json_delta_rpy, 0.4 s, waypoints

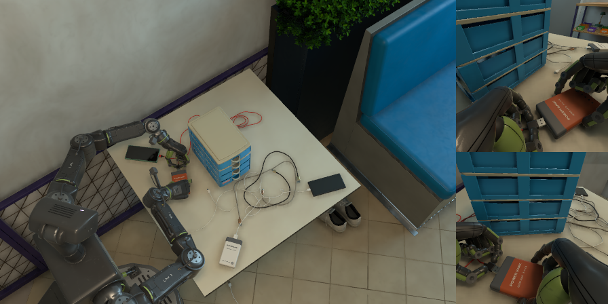R 491 188 19, 25 50 -83, 90 -43 1, 40, tips 13 10 124, 16 84 125, 6 45 63, -10 43 56, -22 42 51. L 528 262 3, -33 -47 -82, -82 58 0, 4, tips 17 -33 107, 18 -59 108, 7 -45 63, -10 -43 56, -22 -42 51. Base. Camera 157 -679 1812, 28 42 -86, 81 -59 -2

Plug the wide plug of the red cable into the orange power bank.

{"right": {"position": {"x": -0.3, "y": 0.5, "z": -4.2}, "rotation": {"roll": -0.3, "pitch": 0.0, "yaw": 0.2}, "grip": 0.26, "thumb": {"thumb_x": -0.5, "thumb_y": 37.0, "thumb_z": -8.0}, "index": {"index_x": 3.1, "index_y": -37.1, "index_z": -8.0}, "middle": {"middle_x": 0.0, "middle_y": -0.8, "middle_z": 0.6}, "ring": {"ring_x": -0.2, "ring_y": 0.2, "ring_z": -0.2}, "little": {"little_x": 0.5, "little_y": -0.4, "little_z": 0.3}}, "left": {"position": {"x": -0.1, "y": -1.4, "z": -3.1}, "rotation": {"roll": 0.4, "pitch": -0.2, "yaw": 0.0}, "grip": 0.00, "thumb": {"thumb_x": 1.5, "thumb_y": -11.5, "thumb_z": -6.0}, "index": {"index_x": 2.7, "index_y": 11.7, "index_z": -5.9}, "middle": {"middle_x": 0.0, "middle_y": 0.8, "middle_z": 0.5}, "ring": {"ring_x": -0.3, "ring_y": 0.7, "ring_z": 0.0}, "little": {"little_x": 0.4, "little_y": -0.1, "little_z": 0.1}}}
